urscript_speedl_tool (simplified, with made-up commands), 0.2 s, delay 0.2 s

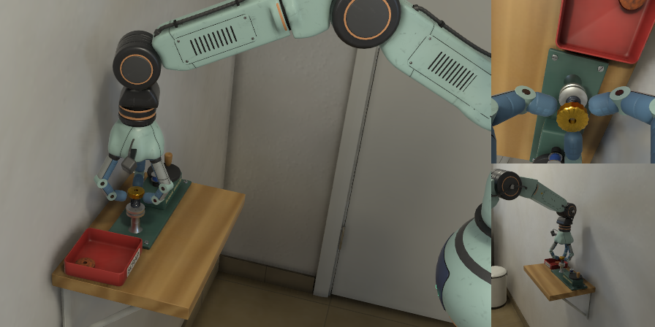R -123 704 1056, 0 100 0, -86 0 51, 34, tips 0 -25 132, 22 12 132, -22 13 132. Camera 780, 5 51 86, 100 -9 0

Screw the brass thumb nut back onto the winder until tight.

speedl(in_tool([0.000, 0.000, 0.000, 0.00, 0.00, -1.97]), a=5)
rq_move(193)
set_thumb([0.000, 0.000, 0.000])
set_index([0.000, 0.000, 0.000])
set_middle([0.000, 0.000, 0.000])
